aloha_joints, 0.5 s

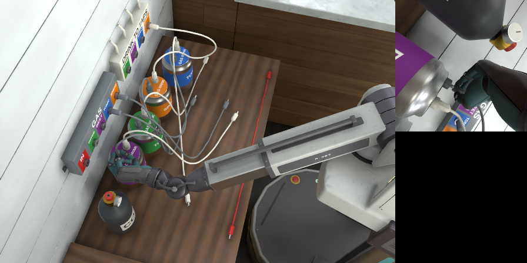R joints -43 70 151 -116 -38 36, 712 413 978, 88 -47 -5, 47 88 5, 11, tips 14 33 122, 23 59 122, 5 60 122, -8 29 64, -17 31 57. Torso joints 709. Base. Camera 194 771 2155, 26 -42 -87, -85 -53 0
[-0.752, 1.229, 0.151, -2.021, -0.669, 0.626, 0.12, 0.014, 0.033, 0.122, 0.023, 0.059, 0.122, 0.005, 0.060, 0.122, -0.008, 0.029, 0.064, -0.017, 0.031, 0.057, 0.709, 0.000, 0.000, 0.000]

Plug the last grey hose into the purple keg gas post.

[-0.749, 1.223, 0.152, -1.990, -0.654, 0.630, 0.00, 0.017, 0.055, 0.113, 0.022, 0.049, 0.118, 0.006, 0.049, 0.117, -0.008, 0.029, 0.063, -0.017, 0.031, 0.058, 0.708, 0.000, 0.000, 0.000]
